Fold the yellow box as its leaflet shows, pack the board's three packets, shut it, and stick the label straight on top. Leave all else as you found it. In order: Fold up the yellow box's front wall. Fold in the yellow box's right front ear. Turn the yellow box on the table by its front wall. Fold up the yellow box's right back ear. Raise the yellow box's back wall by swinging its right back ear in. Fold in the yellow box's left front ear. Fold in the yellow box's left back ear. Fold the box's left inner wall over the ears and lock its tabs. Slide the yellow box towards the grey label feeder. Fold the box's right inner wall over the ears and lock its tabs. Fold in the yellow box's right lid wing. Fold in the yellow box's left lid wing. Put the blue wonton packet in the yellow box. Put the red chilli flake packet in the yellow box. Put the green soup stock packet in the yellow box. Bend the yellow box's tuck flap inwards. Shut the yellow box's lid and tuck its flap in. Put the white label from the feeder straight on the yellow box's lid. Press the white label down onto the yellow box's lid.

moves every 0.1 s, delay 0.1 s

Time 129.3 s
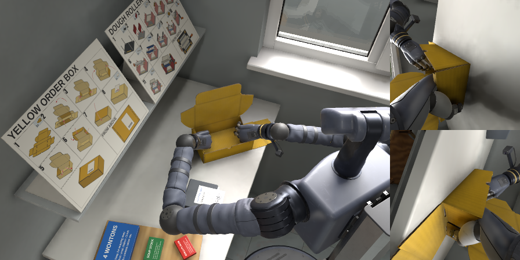C549 R553813517483553583407519469000t513539624i520552626m505550623r487546621l473549609e660792488 L503814501471567568404477482016t515470625i520439625m504438625r487438621l472435609e484774390

Lt500498499i501498500
hold
Lt500497500i502497501
Lt500498500r500502500l500503500
L494519501t500494499i501500500m500501500r500505500l500506500
L493511501t501492498i500502500
L493503501501502500500t500494499i500501500
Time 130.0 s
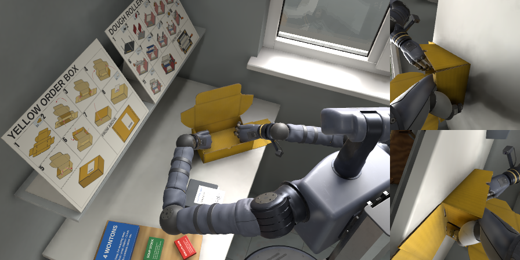C549 R553813517483553583407519469000t513539624i520552626m505550623r487546621l473549609e660792488 L503814501471567568404477482016t515470625i520439625m504438625r487440621l472437609e484775390

L494497502504502496500m500501500r500502500l500502500
L494493502507501491500t500501500i500502500m500504500r500504500l500504500
L495494502507501487500i501503500m500504500r500505500l500506500
L496497502506501485500i501499500m500505500r500505500
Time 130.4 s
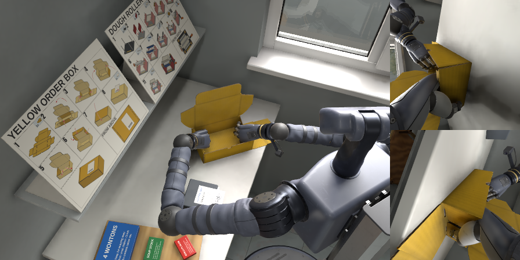C549 R553813517482553583407519468000t513539624i520552626m505550623r487546621l473549609e661792488 L502811501475567570403483482011t516466624i520440625m504440625r487444621l472442609e483774388

L498499503504501490500i500499500m500505500
Lt500499500i500501500m499500500r501501500l501499500
Lt500495499i500504499m500501499r501501499
Lt501491498i500506499l500499500
